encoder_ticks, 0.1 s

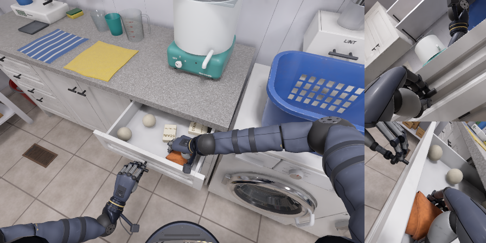R joints 62 25 -109 93 31 -31 44, 447 9 26, 0 0 -100, 56 83 0, 85, tips 15 -3 125, 21 96 126, 4 97 126, -13 97 122, -27 94 107. L joints 10 43 -84 80 -112 -72 152, 389 162 33, 82 -37 -44, -40 18 -90, 3, tips 15 -41 124, 21 -60 125, 3 -58 125, -13 -59 122, -27 -56 109. Torso joints 785. Base. Head 0 54. Camera 124 0 727, 59 0 -81, 0 -100 0
2748,2337,803,3106,2400,1697,2548,85,15,-3,125,21,96,126,4,97,126,-13,97,122,-27,94,107,2165,2536,1089,2956,775,1227,3774,3,15,-41,124,21,-60,125,3,-58,125,-13,-59,122,-27,-56,109,785,0,0,2048,2047,2661

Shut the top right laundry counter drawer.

2774,2351,808,3149,2420,1670,2546,85,15,-3,125,21,96,126,4,97,126,-13,97,122,-28,97,106,2163,2539,1090,2961,780,1228,3771,0,19,-69,109,20,-46,120,4,-48,120,-12,-53,119,-27,-56,109,785,0,0,2048,2047,2661
